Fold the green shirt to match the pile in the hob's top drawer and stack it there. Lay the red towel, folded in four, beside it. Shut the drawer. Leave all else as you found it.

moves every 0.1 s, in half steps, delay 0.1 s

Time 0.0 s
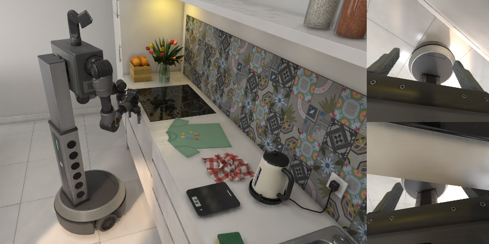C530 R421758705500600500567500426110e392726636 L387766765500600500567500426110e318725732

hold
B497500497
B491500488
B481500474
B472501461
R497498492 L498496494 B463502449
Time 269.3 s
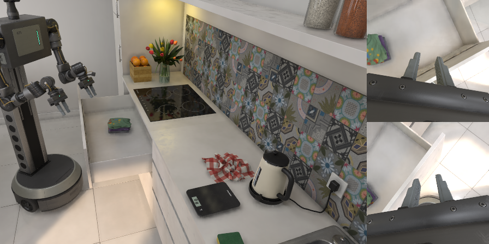C530 R326710634544588484467500406032e236699645 L350710702544588485467500405032e283698761

B500501476
R497500497 L499498496 B501501464
B501501454
R499500496500502500500 B500501445
R499500498 L499500498 B500501438
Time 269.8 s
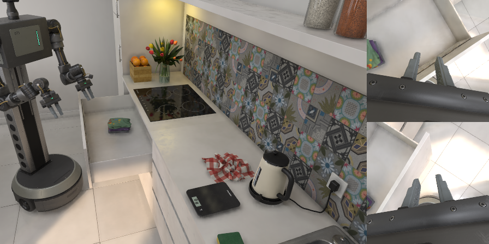C530 R316710623542588480457500410032e229700644 L348710688542588480457500410032e287698755

B500501430
B500501425
B500501419
L499500498 B500501417
R499500498 L499500498 B501501416
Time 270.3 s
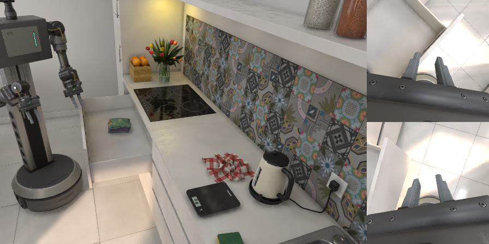C530 R289710602535588469435500424032e210699644 L336710656536588469435500424032e295698738

B501501417
B501501417
B500501420
B500501426
B501501431
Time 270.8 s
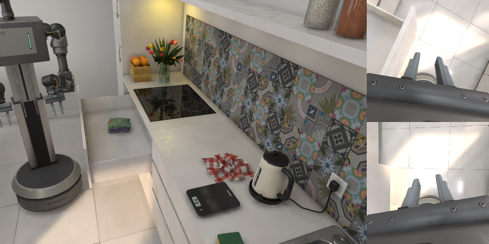C530 R253711587525588460416500446032e190699651 L314710626525588461416500446032e298698716

B501501439
R503500501 L503500501 B501501447
B501501456
B501501467
L501500502 B500501477
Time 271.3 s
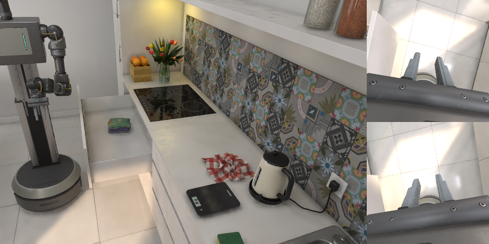C530 R228711584517588456407500464032e177699660 L295710610517588456407500463032e297698701

R503500501 B500501489
L503500503 B503501497
R504498500 B508501500
B514501499
B520501496
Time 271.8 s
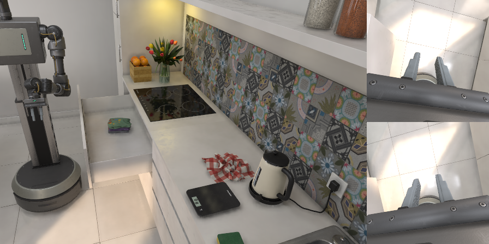C530 R225710583516588455406500466032e176699660 L293710608516588456406500466032e296698697

B526501493
B533500491
B538500489
B544500489
R501502497 B549499490
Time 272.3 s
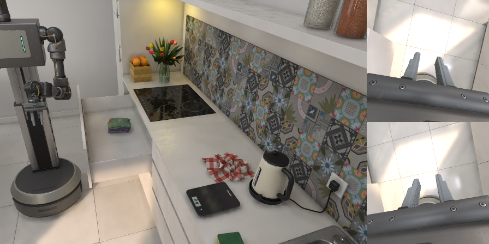C530 R232710568516588456406500465032e181699646 L300710593517588456406500465032e302698684

B555499489
B559498491
B563498492
B567498493
B570498496
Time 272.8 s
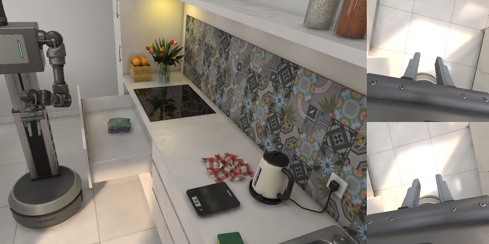C530 R241710540516588455406500466032e190699620 L309710564516588456406500466032e311698657

B572498496
B576498498
B577498499
B577498500
B577499501
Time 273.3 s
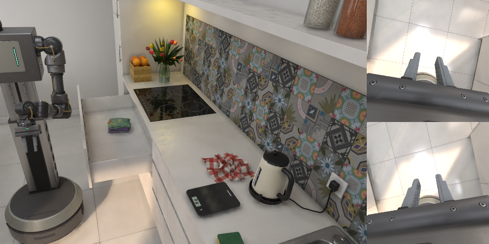C530 R252711504515588455405500468032e203699585 L320711527515588456405500468032e324698620

B579499502
B576499502
B576499501
B574499502
B571499501
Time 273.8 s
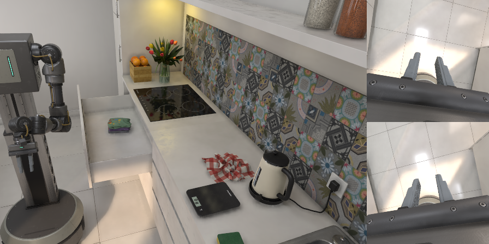C530 R265711466515588455405500468032e215699548 L333711490515588456405500468032e337698583

B569499501
B566499501
B561500501
B557500501
B551500501
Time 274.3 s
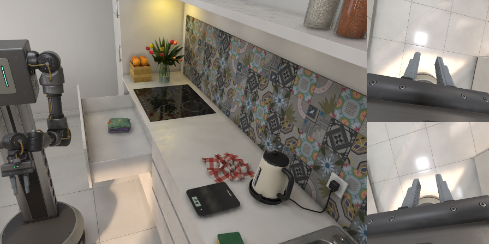C530 R276711434515588456405500468032e227699515 L344711457515588456405500468032e348698550

B547500500
B541500500
B536500500
B530500500
B523500500
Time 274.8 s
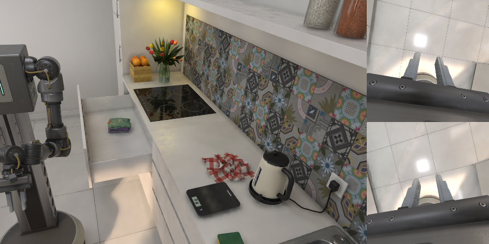C530 R283711413515588455405500468032e234699493 L351711436515588456405500468032e356698527

B517500499
B511500499
B505500500
B502500503
B504500508
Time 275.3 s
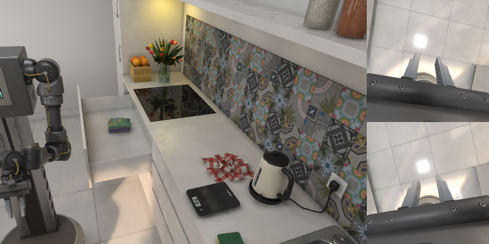C530 R285711407515588456405500468032e237699485 L354711431515588456405500467032e358698520

B508500516
B511500524
R504502494500498500500 B514500532
R504502499 B518500540
R503500501 L503500501 B521500546
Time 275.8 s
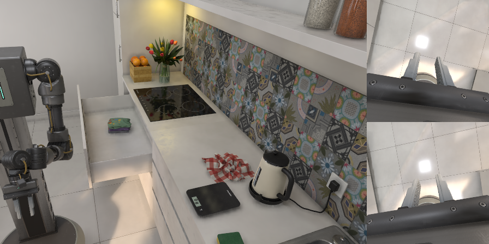C530 R297710403519588457408500460032e242699478 L363710431519588457408500460032e361698521

B524501553
B527501559
R502500499 B530501565
B532502570
L503500501 B533502576
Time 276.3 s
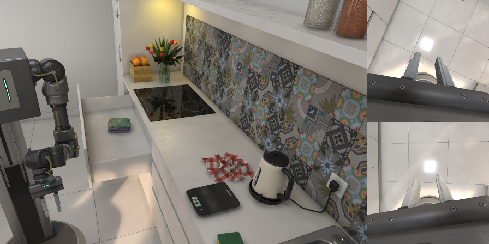C530 R329710395527588461418500443032e259699460 L388710436527588461417500443032e368698523

B536503580
R503500503 B537503583
B539503585
B540504588
B541504589
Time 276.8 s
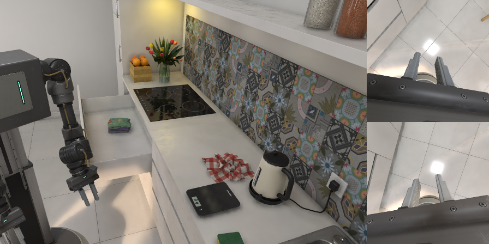C530 R376710397537588470437500422032e291699439 L422710453536588470437500422032e377698530

B541504589
B542504589
B542504590
L501500502 B542504588
B541504586
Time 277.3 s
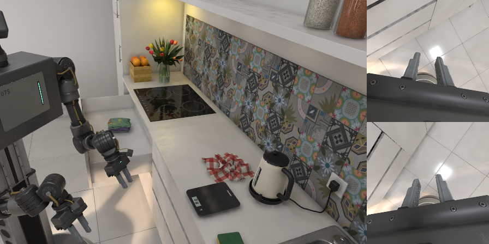C530 R427711414544588484466500406032e332699427 L452710482544588484465500406032e385698541

B540504584
B539504582
B538503579
R498498501 B536503576
B535503573
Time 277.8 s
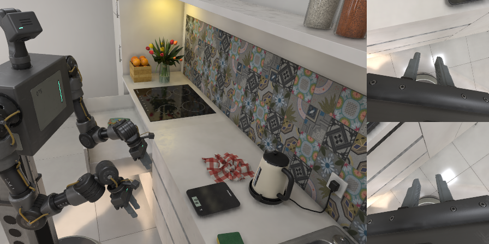C530 R467711444547588497495500400032e373699428 L471710516547588497494500400032e390698553

B533503569
B530503563
B528502558
L497498499 B525502551
B522502546
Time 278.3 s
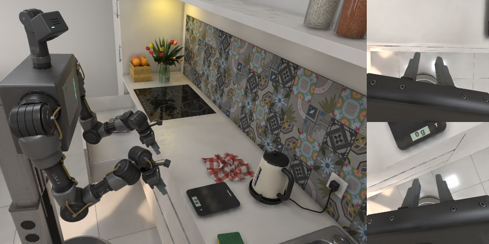C530 R492710475546588508518500402032e405699438 L479710546546588508518500402032e390698563

R499500496 B519502542
B516502533
L499500498 B512501527
R497498499 B509501521
B506501515
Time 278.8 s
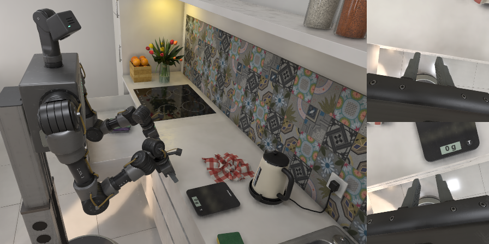C530 R502711494545588514531500405032e422699447 L480711563545588514530500405032e390698569

R497498497 L499498498 B504501508
B508501504
R499500498 B520501502
B536501499
B549501494
